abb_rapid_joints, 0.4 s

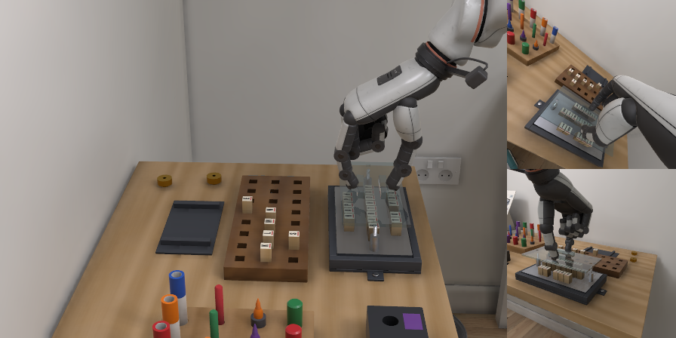R joints 72 -10 124 25 55 -88, 309 -379 99, 1 -1 -100, 93 -36 1, 24, tips 21 37 176, 22 100 178, 9 64 90, -14 60 80, -31 59 73. Torso joints 365. Base. Camera 781 586 642, -25 -86 -44, -96 28 -2
MoveAbsJ [71.6,-10.2,124.2,24.9,55.1,-88.0], vmax, fine, tool0;
g_MoveTo 23.9;
Set_thumb [21.1,36.7,176.3];
Set_index [21.7,100.0,177.7];
Set_middle [9.3,63.8,89.6];
Set_ring [-14.2,60.0,79.9];
Set_little [-30.9,59.1,72.7];
Set_torso [364.9];
Set_base [0.0,0.0,0.0];

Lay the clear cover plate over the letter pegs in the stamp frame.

MoveAbsJ [71.6,-9.8,123.9,24.9,55.0,-88.0], vmax, fine, tool0;
g_MoveTo 8.5;
Set_thumb [23.2,55.7,171.4];
Set_index [23.8,81.3,173.1];
Set_middle [9.3,63.9,89.6];
Set_ring [-14.4,60.4,79.5];
Set_little [-30.2,58.9,73.1];
Set_base [0.1,-0.1,0.0];
